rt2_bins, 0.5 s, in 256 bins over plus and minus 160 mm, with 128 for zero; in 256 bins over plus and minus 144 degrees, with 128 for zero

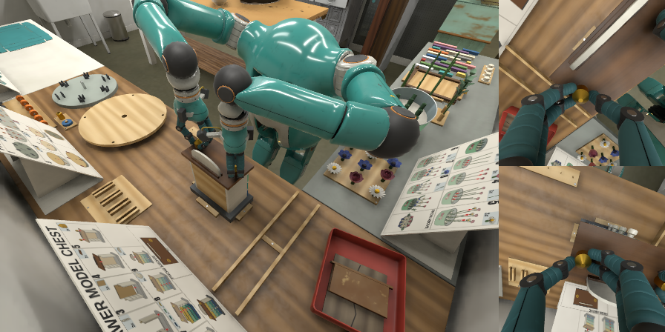R 452 -12 206, 1 0 -100, -35 94 0, 16, tips 0 -17 145, 12 17 147, -12 15 146. L 449 138 206, 1 0 -100, -72 -69 0, 16, tips 0 17 146, 12 -16 146, -12 -15 147. Base. Camera 728 418 668, -50 -42 -76, -66 75 1

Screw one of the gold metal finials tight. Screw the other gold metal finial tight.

0 128 128 128 128 128 110 213 128 119 131 128 136 130 128 135 130 128 129 128 128 128 110 213 128 138 130 128 121 129 128 120 130 128 128 128
